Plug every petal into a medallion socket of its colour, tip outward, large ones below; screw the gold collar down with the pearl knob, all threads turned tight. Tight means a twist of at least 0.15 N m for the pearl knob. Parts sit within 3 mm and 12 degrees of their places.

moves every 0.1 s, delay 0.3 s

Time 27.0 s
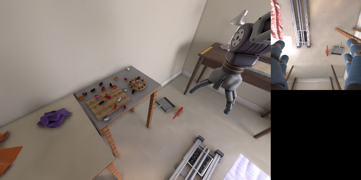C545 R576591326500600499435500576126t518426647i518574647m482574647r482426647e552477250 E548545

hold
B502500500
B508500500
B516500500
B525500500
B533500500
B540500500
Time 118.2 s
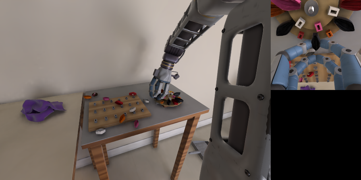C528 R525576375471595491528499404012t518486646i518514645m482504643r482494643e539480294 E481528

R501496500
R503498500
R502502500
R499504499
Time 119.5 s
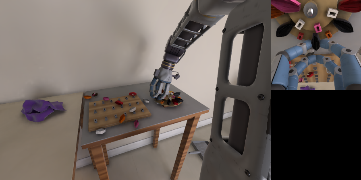C528 R526576375471595491528499404012t518486646i518514645m482504643r482494643e539480294 E481528

R501498503t500524488
R500502502
R498504500
R498505499
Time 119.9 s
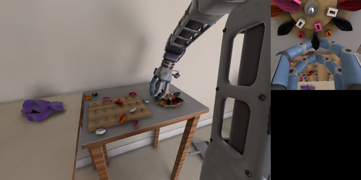C528 R526574376471595490528499404012t519486646i518514645m482504643r482494643e539480294 E481528

R500505500
R501505500
R501506500
hold
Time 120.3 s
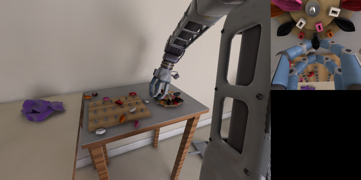C528 R525576376471595490528499404012t518486646i518515645m482504643r482494643e539480294 E481528

hold
R500500500
R500496500
R500496499
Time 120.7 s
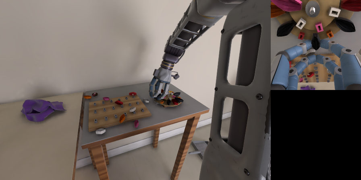C528 R525576376471595491528499404012t518486646i518515645m482504643r482494643e539480294 E481528

hold
R499501499
R498503499
R499505499
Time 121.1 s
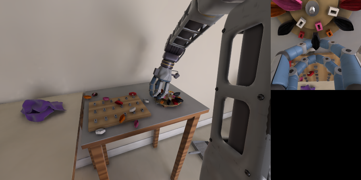C528 R525575375471595490528499404012t519486646i518515646m482504643r482494643e539480294 E481528

R500506500
R500506500
R500506500i499467483
hold
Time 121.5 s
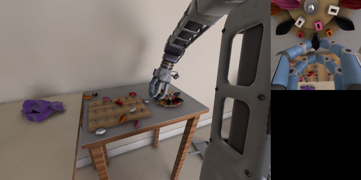C528 R525576375471595491528499404012t519486646i518515645m482504643r482494643e539480294 E481528

R500506500
hold
hold
R500501500
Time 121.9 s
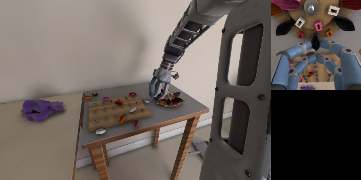C528 R525576375471595491528499404012t518486646i518515645m482504643r482494643e538480294 E481528

R500497500500500501500
R504495502499498505500
R507493503499496508500
R506496503499497506500
hold
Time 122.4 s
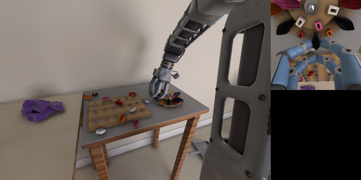C528 R526574376467594489530500405012t519487646i518515646m482504643r482494643e539480294 E481528

hold
Rt500523488i499466481
hold
R499501500499500502500
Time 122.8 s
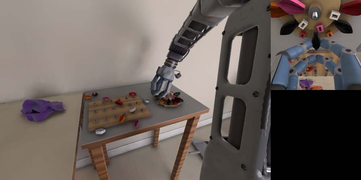C528 R527573376464593488532500405012t519487646i518515646m482504643r482494643e540481296 E481528

R498502500498499504500
R498504499498499504500
R498504499
R499505499
R500506500
R500505500
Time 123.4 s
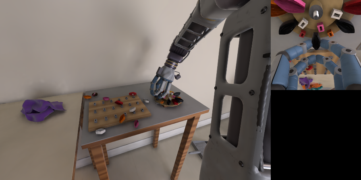C528 R526574376460591486533500406012t519487646i518515646m482504643r482494643e541481298 E481528

R500503500
hold
hold
hold
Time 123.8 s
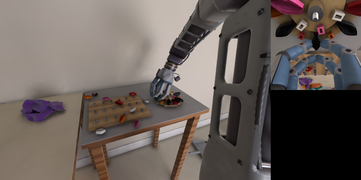C528 R526576376460591486533500406012t519487646i518515646m482504643r482494643e541482298 E481528

Rt500512495i499482493m500486493r500513494
Rt501500500i500499500m500499500r500501500
Rt500499500i500501500m500501500r500499500
hold
Rt500500499i500500499m500500499r500500499
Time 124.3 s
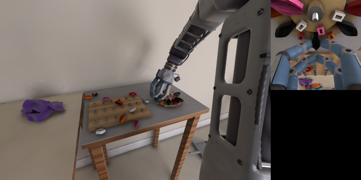C528 R526576376460591486533500406015t519485646i518516647m482506644r482493644e541482298 E481528

Rt500499499i500500499m500500499r500500499
Rt500497500i500503500m500503500r500497500
R500499500t500497500i500503500
R500491500i500502500m500503500r500497500
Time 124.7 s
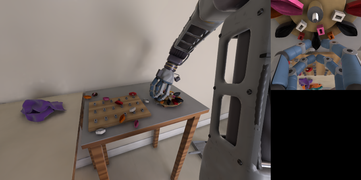C528 R526576376460591486533500406018t519484646i518518646m482507644r482492643e541482298 E481528

R499483500500498499500m500508502r500494502
R493483500500487499500i500499500m500508502r500493502
R485489500501475498500t499500500m500508502r500493502
R477495500502462498500t499500501r500495502
